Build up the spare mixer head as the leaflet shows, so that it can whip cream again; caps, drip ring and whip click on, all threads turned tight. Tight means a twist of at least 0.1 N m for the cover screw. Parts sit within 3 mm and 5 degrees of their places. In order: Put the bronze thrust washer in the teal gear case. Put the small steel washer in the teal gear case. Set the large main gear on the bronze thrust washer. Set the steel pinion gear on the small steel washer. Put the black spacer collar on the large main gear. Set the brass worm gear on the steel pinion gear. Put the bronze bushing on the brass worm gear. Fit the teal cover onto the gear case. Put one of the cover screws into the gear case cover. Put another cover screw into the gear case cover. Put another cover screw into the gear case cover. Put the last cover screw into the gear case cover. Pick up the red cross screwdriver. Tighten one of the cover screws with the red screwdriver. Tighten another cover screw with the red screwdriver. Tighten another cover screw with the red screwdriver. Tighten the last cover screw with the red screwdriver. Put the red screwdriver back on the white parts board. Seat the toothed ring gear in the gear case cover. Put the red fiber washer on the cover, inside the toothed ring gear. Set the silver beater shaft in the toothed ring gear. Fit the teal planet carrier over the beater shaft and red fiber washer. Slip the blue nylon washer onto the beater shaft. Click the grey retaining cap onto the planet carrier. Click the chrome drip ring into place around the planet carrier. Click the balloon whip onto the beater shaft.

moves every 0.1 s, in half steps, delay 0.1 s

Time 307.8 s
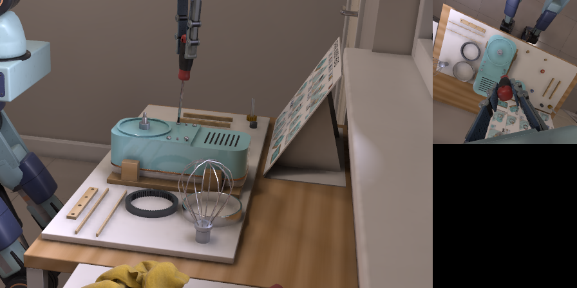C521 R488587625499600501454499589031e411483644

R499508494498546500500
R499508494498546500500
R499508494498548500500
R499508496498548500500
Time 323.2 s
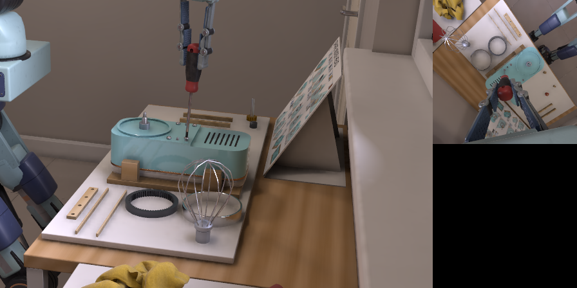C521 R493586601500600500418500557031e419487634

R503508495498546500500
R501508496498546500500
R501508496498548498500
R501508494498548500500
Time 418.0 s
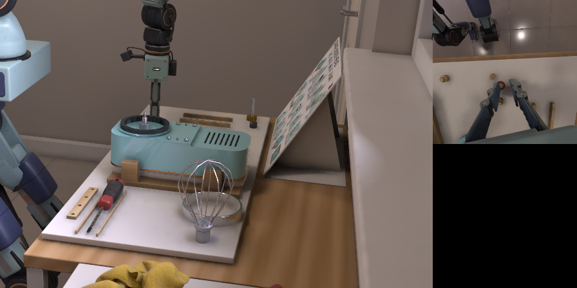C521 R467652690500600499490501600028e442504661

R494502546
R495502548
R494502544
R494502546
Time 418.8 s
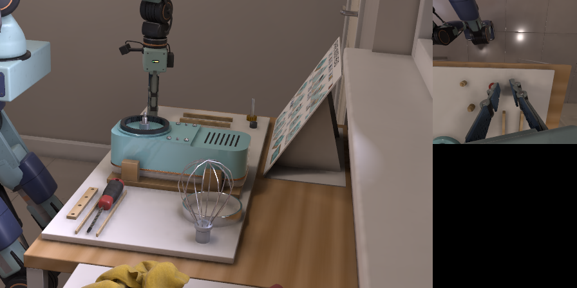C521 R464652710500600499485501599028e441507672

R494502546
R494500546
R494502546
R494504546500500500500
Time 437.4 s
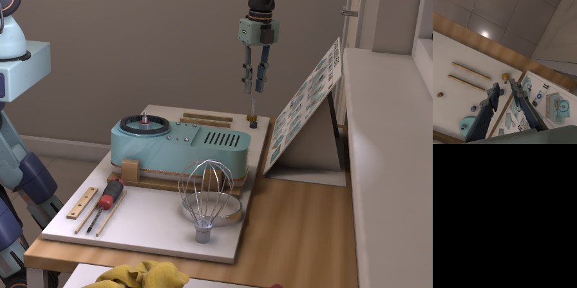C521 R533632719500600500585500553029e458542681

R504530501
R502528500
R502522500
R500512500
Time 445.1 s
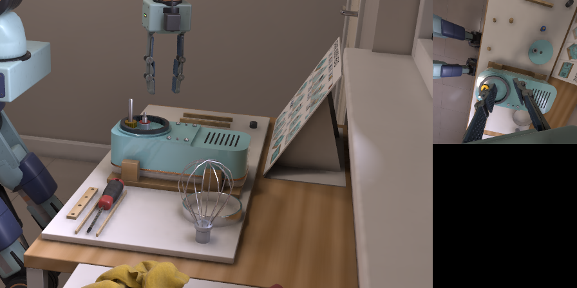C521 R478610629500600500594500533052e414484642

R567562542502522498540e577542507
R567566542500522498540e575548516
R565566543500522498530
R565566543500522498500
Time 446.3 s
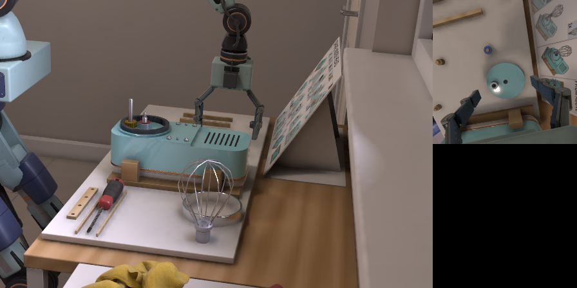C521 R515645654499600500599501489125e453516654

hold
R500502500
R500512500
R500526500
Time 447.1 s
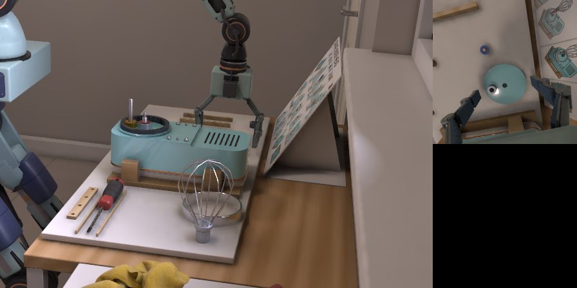C521 R515651654500600500599500489125e455519655

R500514500
R500506500
hold
R500500500500500500477
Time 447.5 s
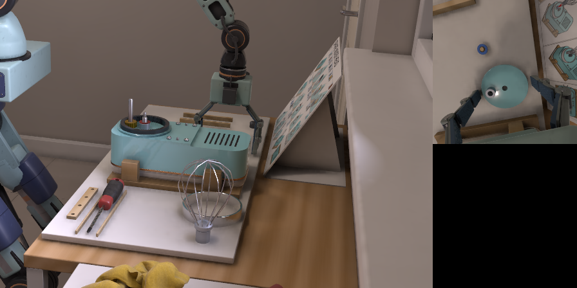C521 R515654654500600500599500489125e456521655

hold
hold
hold
hold
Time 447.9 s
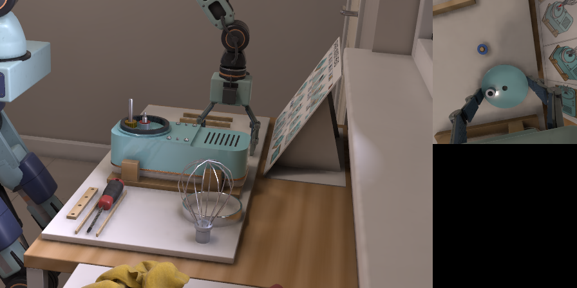C521 R515654654500600500599500489110e456521655

hold
hold
hold
R498480498
R495460495
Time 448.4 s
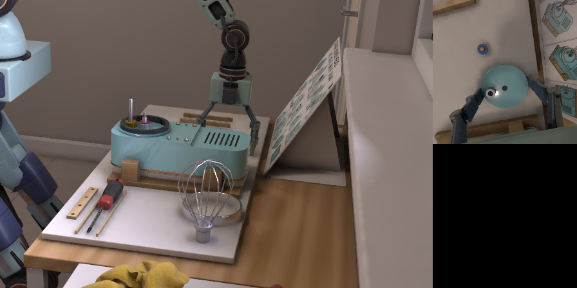C521 R515654654500600500599500489110e456521655

R482440486
R470428476
R462418470
R460414466
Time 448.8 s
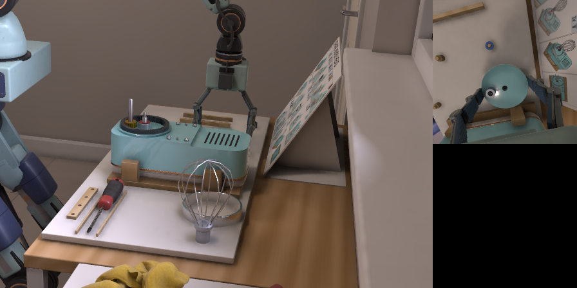C521 R512643651501600500599499489110e450512653

R455418463
R450422458
R442434454
R437444449500502502500
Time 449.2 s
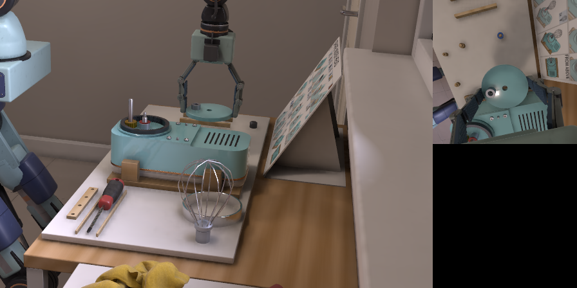C521 R502625643501600500599499490110e437498649

R432452446
R430452444
R430452444
R432458446
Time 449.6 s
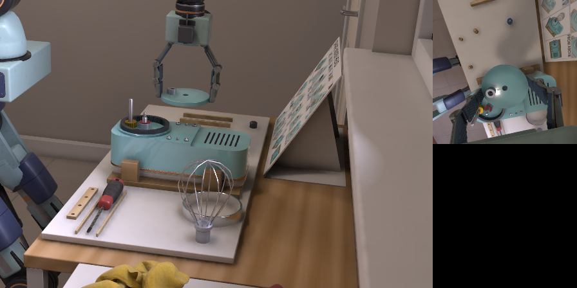C521 R487614631501600500599499489110e422488644

R432474446
R435492449
R450504460
R467506473
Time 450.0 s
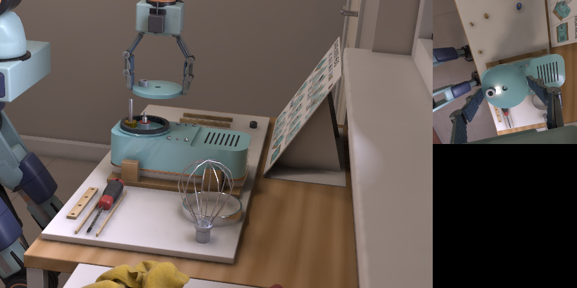C521 R472609619501600500599500489110e410482641

R482504486
R495500495500500500500
hold
hold
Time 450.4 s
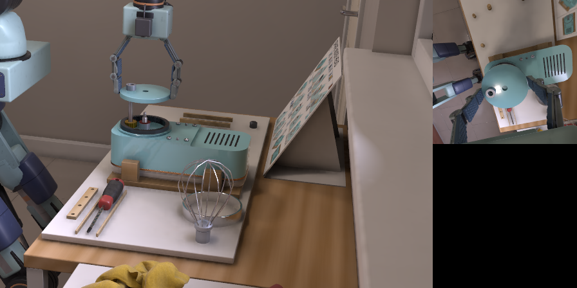C521 R468610615500600500599500489110e408482640

R500500502
R500504502
R500508500
R498510500
R500510500
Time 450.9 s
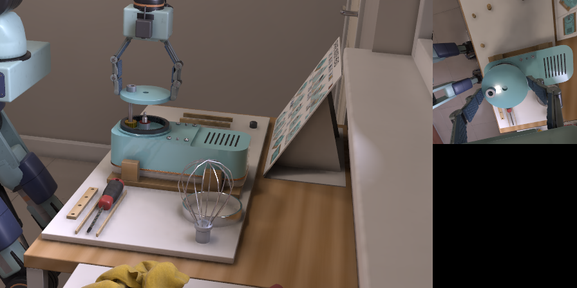C521 R468611615500600500599500489110e409482640

R500508500
R500508500
R500510500
R500510500
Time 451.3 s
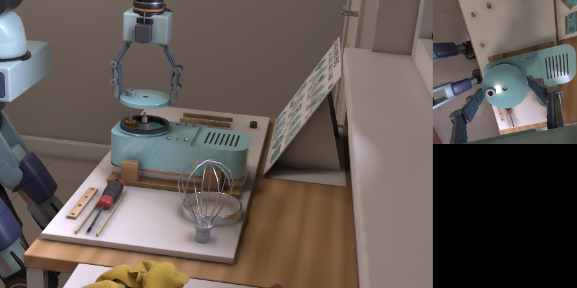C521 R468613615500600500599500489110e410483640

R500508500
R500508500
R500508500
R500508500
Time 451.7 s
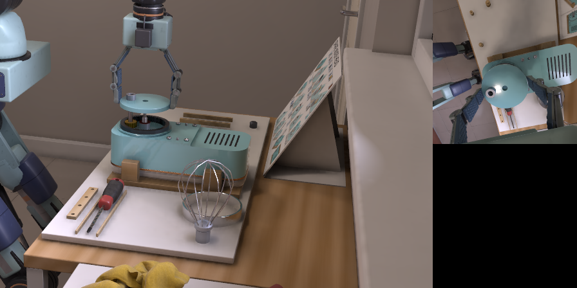C521 R468616615500600500599500489110e412483639

R500508500
R500510500
R500510500
R500508500
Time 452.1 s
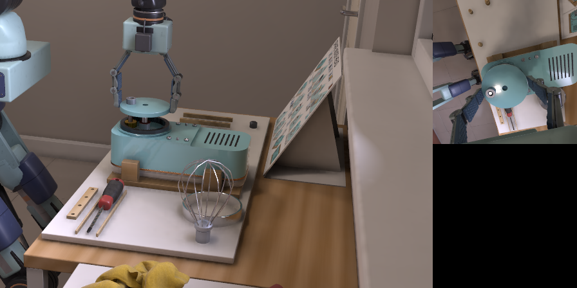C521 R468618615500600500599500489110e414484639

R500508500
R498508500
R498510500
R500510500
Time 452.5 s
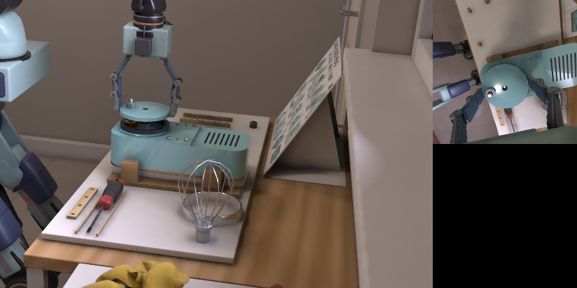C521 R468620616500600500599500489110e415485639

R500508500
R500508500
R500508500
R500508500
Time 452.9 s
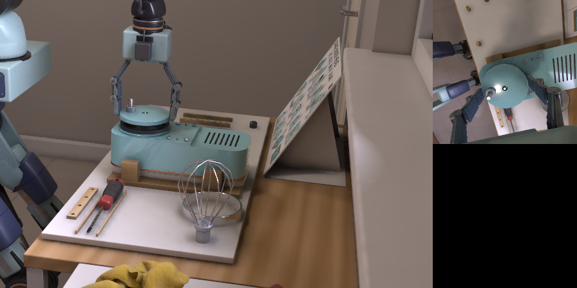C521 R468622616500600500599500489110e417486638

R500508500
R500506500
hold
hold
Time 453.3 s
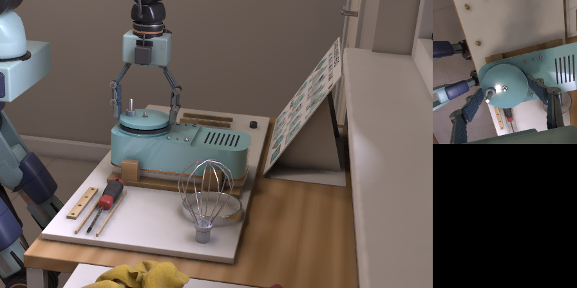C521 R468625616500600500599500489110e419487638

R500500500500500500510
R500500500500500500509
hold
hold
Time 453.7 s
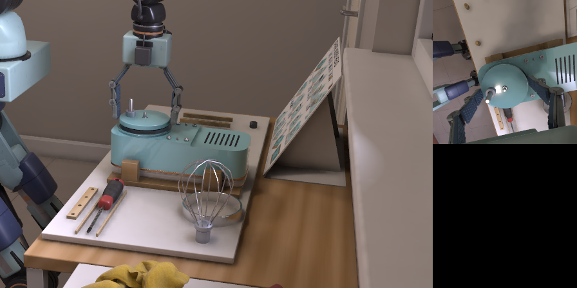C521 R468625616500600500599500489119e419487638

hold
R500484500
R500460500
R506436507
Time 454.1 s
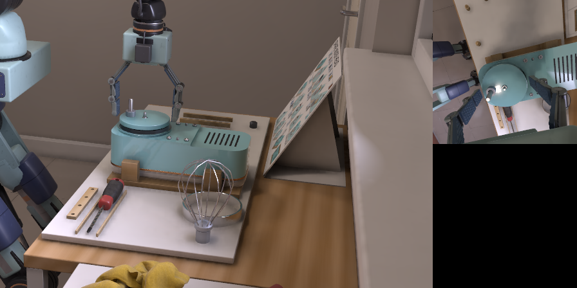C521 R468622616500600500599500489119e418486638

R512418516500500500460
R527438537500500500460
R544476560500500500460
R556514576500500502460
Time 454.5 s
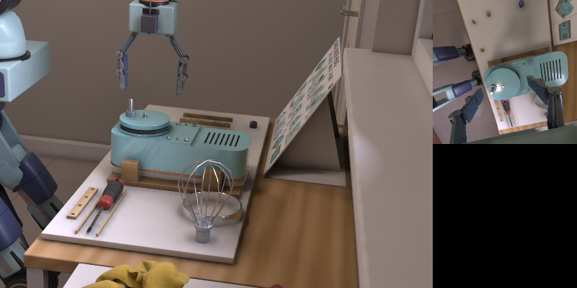C521 R472608621501600500599499489106e408482641

R556538577500502502460
R554548576500502500460
R554548576500500498466e560530519
R554546576
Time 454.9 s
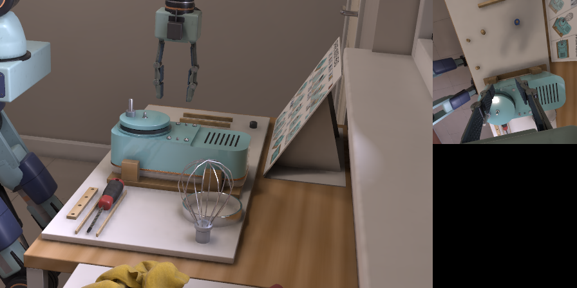C521 R484616638500600500599500488049e419486646

R556546576502502500500
R556548576
R554548574
R554546574
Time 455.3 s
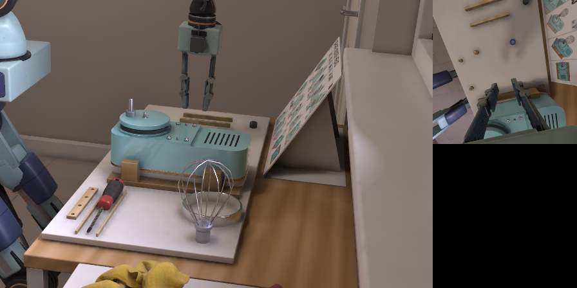C521 R496626655499600500599501487037e433495653

R554546574500502498500
R553546572
R548544567
R539536557
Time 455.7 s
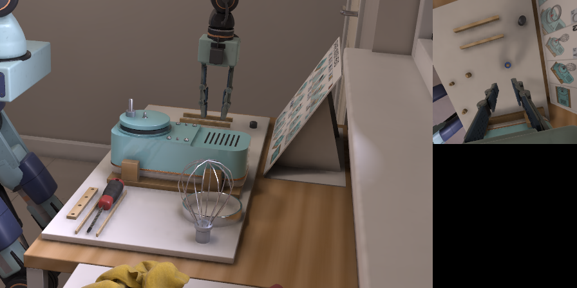C521 R508636671499600499599501486037e444506662

R530524540
R517512521
hold
R500500502502500498500
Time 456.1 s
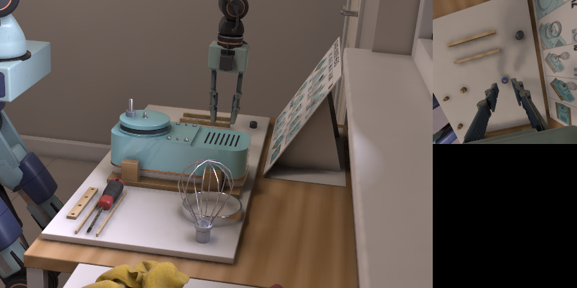C521 R513641679499600500599501486037e449514667

hold
hold
R500510498
R500526498
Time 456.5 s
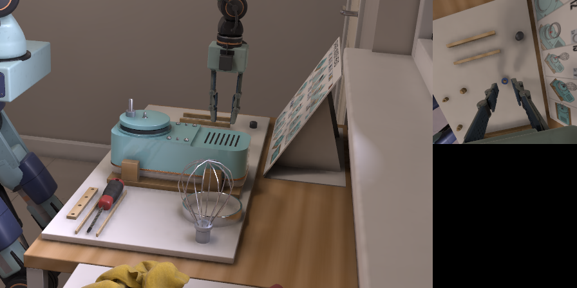C521 R513641679500600500599500486037e449514667

R500534498
R500534500
R500528500
R500522500
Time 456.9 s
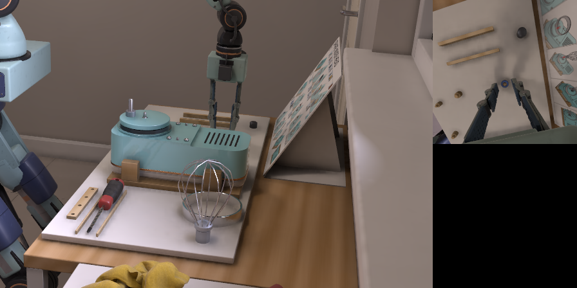C521 R513648679500600500599500486037e451517667

R500514500
hold
hold
R498500498500500500478
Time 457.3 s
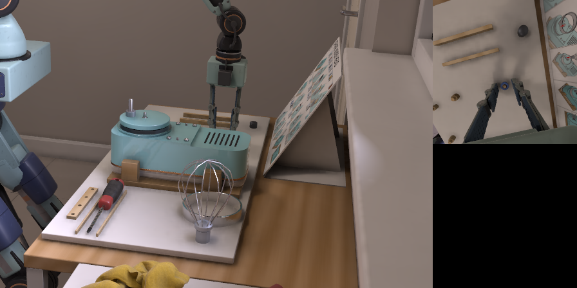C521 R513650679500600500599500486037e452519668

hold
R500500500
hold
hold
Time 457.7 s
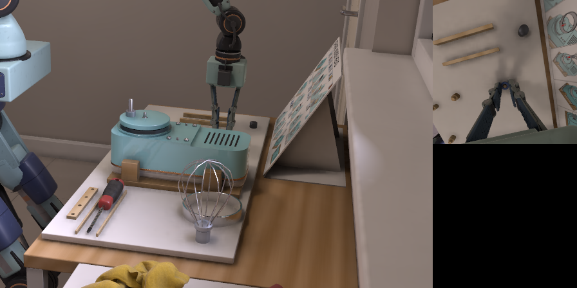C521 R513650679500600500599500486020e452519668

hold
R500500500500500500495
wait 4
R500480498
R494462491
R478454474
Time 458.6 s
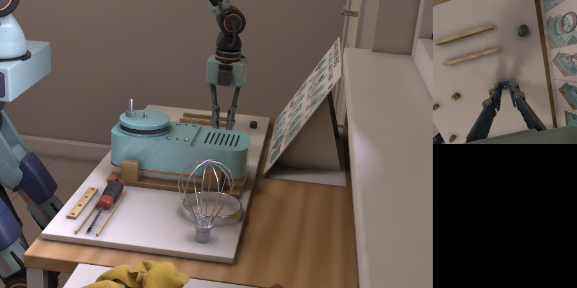C521 R513649678500600500599500486020e452518668

R459456454
R450454442
R443450437
R442450433
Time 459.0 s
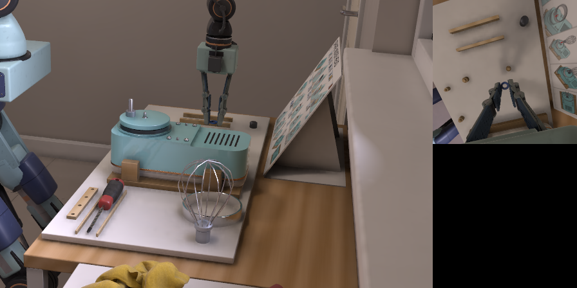C521 R505639669501600500599499486020e444507662

R439450432
R442450433
R442450433
R442450433
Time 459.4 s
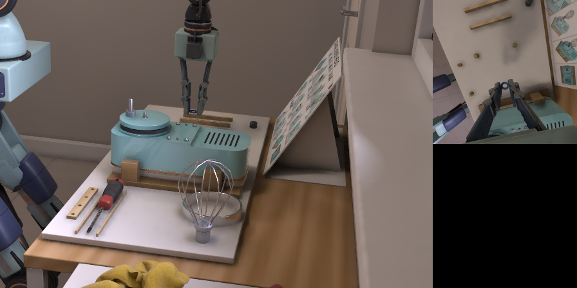C521 R492628655501600500599499486020e432495654

R439450432500502502500
R442450433
R442450433
R441450431
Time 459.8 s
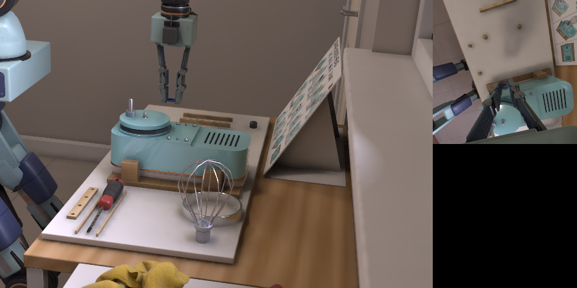C521 R479617640501600501599499485020e418486647

R442454433
R442468433
R447484436
R458496450
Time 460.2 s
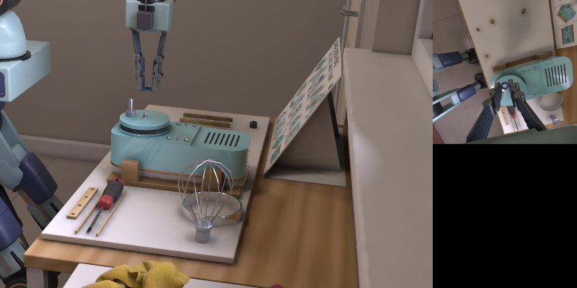C521 R466608625501600501599499485020e403480643

R470504468
R486504485498500500500
R497502495
hold
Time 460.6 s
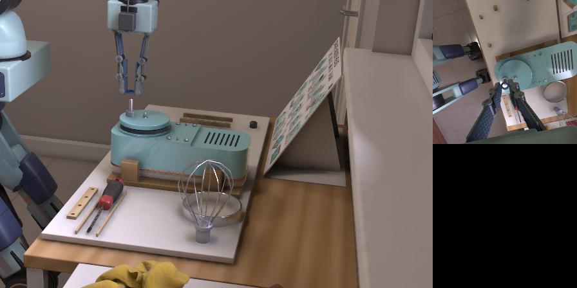C521 R459608617500600501599500485020e400479641

hold
R500502500
R500508500
R502512498
R502512498
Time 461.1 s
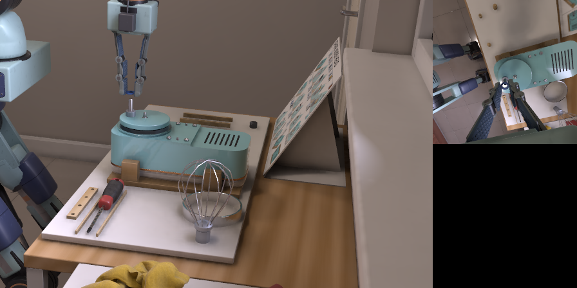C521 R459609617500600500599500485020e400480641

R500508500
R500508500
R500510500
R500510500
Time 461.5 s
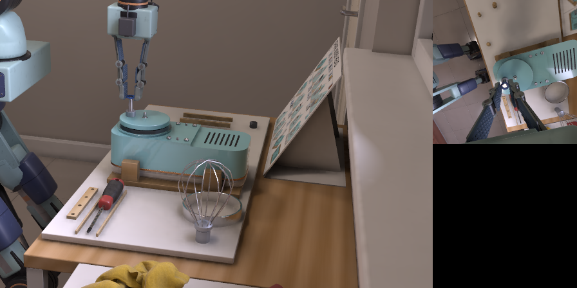C521 R460611617500600500599500485020e402480641

R500508500
R500508500
hold
hold
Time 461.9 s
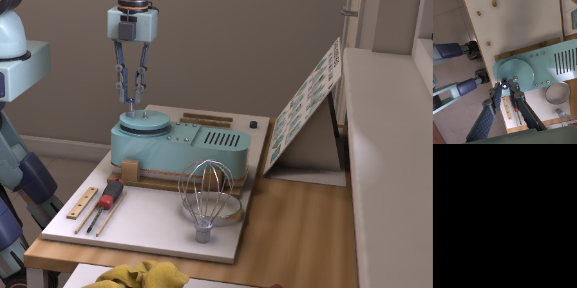C521 R460613617500600500599500485020e404480641

hold
R500516500
R500528500500500500510
R500522500500500500509
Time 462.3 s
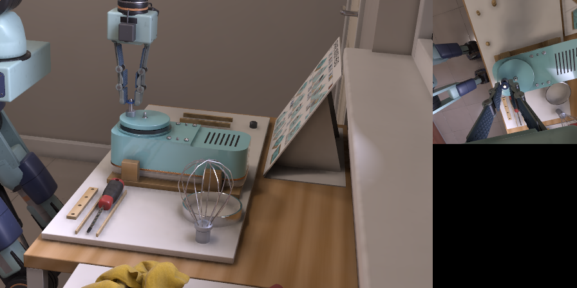C521 R460614617500600500599500485020e405481640

hold
hold
R500496500
R500476500
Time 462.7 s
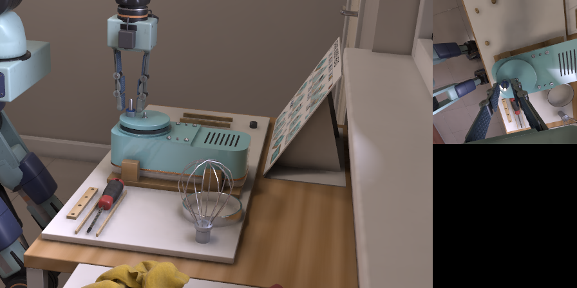C521 R460617617500600500599500485030e407482640

R505454505
R527450529500506498500
R549464555500512500508
R561494570500516502500
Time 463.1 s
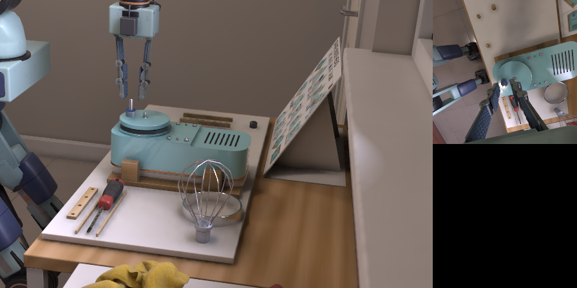C521 R462609619501600500599499484029e402480642

R566522575500518502500
R569534577500518500500
R567536577500518498500
R567536577500518498500e563528523
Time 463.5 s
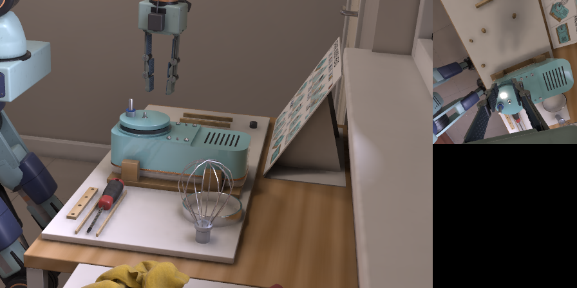C521 R476611635500600500596500471037e412483646

R567536579502518500500e563532527
R569536577502518500500e561536533
R569536577502518498500
R566534575500518498500
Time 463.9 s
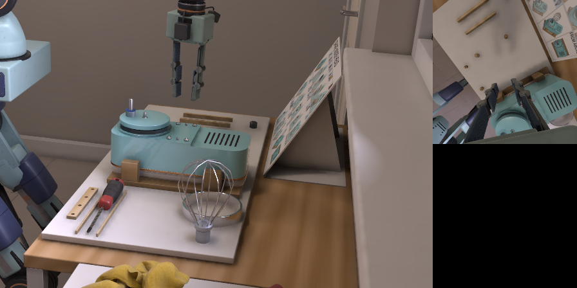C521 R491619653499600500591500458037e427491653

R566534575500518498500
R569536577502518498500
R566536575502518498500
R569534577502518498500
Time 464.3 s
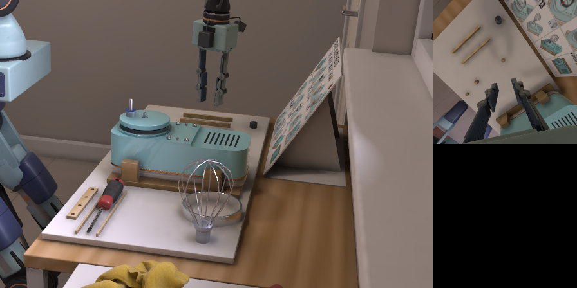C521 R505627670499600500584500446037e439502663

R567534577502516498500
R569536577500518498500
R568536575500518498500
R563534572502516498500
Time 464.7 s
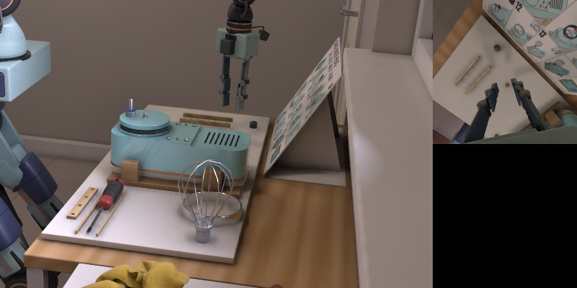C521 R520634687499600500576500435037e449517674

R558530567502514498500
R546524551502512498500
R533518536502508498500
R518508516502504498500
